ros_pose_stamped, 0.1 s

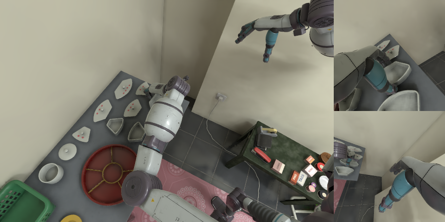R 597 -327 407, 0 0 -100, 100 0 0, 119, tips 21 -14 152, 30 130 154, 6 130 155. L 817 -3 44, -1 -1 -100, -93 -36 1, 79, tips 21 -8 153, 33 -107 155, 9 -108 154. Base. Camera 396 352 898, 34 -35 -87, -64 -77 7
right_pose: {position: {x: 0.5969, y: -0.3274, z: 0.4075}, orientation: {x: 0.707, y: 0.707, z: 0.001, w: 0.000}}
right_gripper: {position: 0.1190}
right_thumb: {thumb_x: 0.0213, thumb_y: -0.0136, thumb_z: 0.1519}
right_index: {index_x: 0.0299, index_y: 0.1296, index_z: 0.1536}
right_middle: {middle_x: 0.0057, middle_y: 0.1303, middle_z: 0.1545}
left_pose: {position: {x: 0.8165, y: -0.0027, z: 0.0439}, orientation: {x: 0.824, y: -0.567, z: -0.002, w: 0.005}}
left_gripper: {position: 0.0793}
left_thumb: {thumb_x: 0.0212, thumb_y: -0.0079, thumb_z: 0.1532}
left_index: {index_x: 0.0334, index_y: -0.1075, index_z: 0.1546}
left_middle: {middle_x: 0.0087, middle_y: -0.1078, middle_z: 0.1544}
base: {forward: 0.0000, left: 0.0000, turn_left: 0.000}

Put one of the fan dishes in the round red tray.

right_pose: {position: {x: 0.5969, y: -0.3273, z: 0.4076}, orientation: {x: 0.707, y: 0.707, z: 0.001, w: 0.000}}
right_thumb: {thumb_x: 0.0212, thumb_y: -0.0135, thumb_z: 0.1519}
left_pose: {position: {x: 0.8168, y: -0.0029, z: 0.0415}, orientation: {x: 0.823, y: -0.567, z: -0.001, w: 0.005}}
left_gripper: {position: 0.0590}
left_thumb: {thumb_x: 0.0217, thumb_y: -0.0121, thumb_z: 0.1532}
left_index: {index_x: 0.0335, index_y: -0.1019, index_z: 0.1546}
left_middle: {middle_x: 0.0087, middle_y: -0.1017, middle_z: 0.1545}
base: {forward: -0.0001, left: 0.0000, turn_left: 0.000}
